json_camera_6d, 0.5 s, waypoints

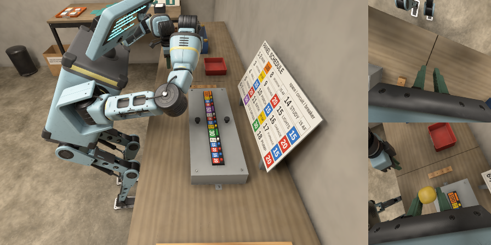R 31 -304 1002, 7 31 95, 99 6 -10, 33. L -89 -331 1230, 2 73 68, -13 -67 73, 20. Base. Camera 1565, -2 -73 -68
{"right": {"position": [0.031, -0.304, 1.002], "rotation": [0.092, -0.947, 0.308, 0.993, 0.064, -0.100], "gripper": 0.033}, "left": {"position": [-0.089, -0.331, 1.230], "rotation": [-0.991, 0.103, -0.087, -0.134, -0.674, 0.726], "gripper": 0.020}, "base": [0.000, 0.000, 0.000]}

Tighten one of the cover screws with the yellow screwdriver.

{"right": {"position": [0.037, -0.285, 1.013], "rotation": [0.105, -0.951, 0.292, 0.991, 0.075, -0.113], "gripper": 0.023}, "left": {"position": [-0.090, -0.331, 1.230], "rotation": [-0.991, 0.103, -0.088, -0.134, -0.674, 0.726], "gripper": 0.020}, "base": [0.000, 0.000, 0.000]}
